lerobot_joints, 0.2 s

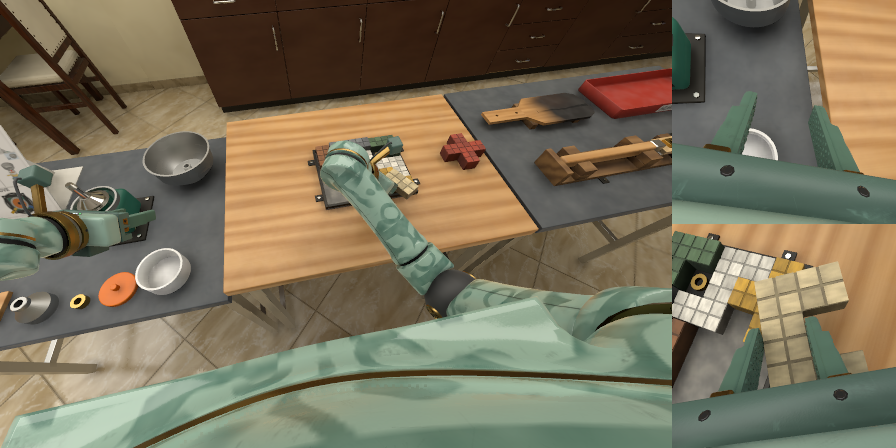R joints 25 0 -28 98 20 -141 -52, 490 -214 91, 34 -58 -74, -86 -50 0, 40. L joints 77 82 -98 127 45 -45 -111, 465 327 156, 68 -17 -71, -25 -97 -1, 50. Torso joints 374. Base. Camera 120 -14 574, 50 -10 -86, -20 -98 0
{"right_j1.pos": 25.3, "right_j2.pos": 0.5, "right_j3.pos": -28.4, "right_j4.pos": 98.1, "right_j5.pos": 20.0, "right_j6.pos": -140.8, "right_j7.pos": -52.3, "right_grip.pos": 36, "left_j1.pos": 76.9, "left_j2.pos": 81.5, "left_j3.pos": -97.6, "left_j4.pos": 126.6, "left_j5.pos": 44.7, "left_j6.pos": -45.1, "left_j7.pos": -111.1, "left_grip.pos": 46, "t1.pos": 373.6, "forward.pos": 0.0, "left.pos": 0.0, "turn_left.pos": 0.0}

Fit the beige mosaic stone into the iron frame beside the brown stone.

{"right_j1.pos": 28.5, "right_j2.pos": 6.0, "right_j3.pos": -36.1, "right_j4.pos": 99.0, "right_j5.pos": 24.5, "right_j6.pos": -132.3, "right_j7.pos": -60.8, "right_grip.pos": 23, "left_j1.pos": 76.8, "left_j2.pos": 81.5, "left_j3.pos": -97.6, "left_j4.pos": 126.6, "left_j5.pos": 44.7, "left_j6.pos": -45.0, "left_j7.pos": -111.1, "left_grip.pos": 46, "t1.pos": 373.7, "forward.pos": -0.1, "left.pos": 0.0, "turn_left.pos": 0.0}
